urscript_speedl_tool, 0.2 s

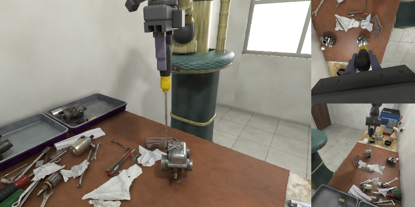R 19 94 444, 2 100 0, 35 -1 94, 33. Camera 437, -1 41 91, 100 3 0

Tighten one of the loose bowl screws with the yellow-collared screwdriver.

speedl(in_tool([-0.001, 0.000, 0.006, 0.00, 0.00, 1.38]), a=5)
rq_move(200)
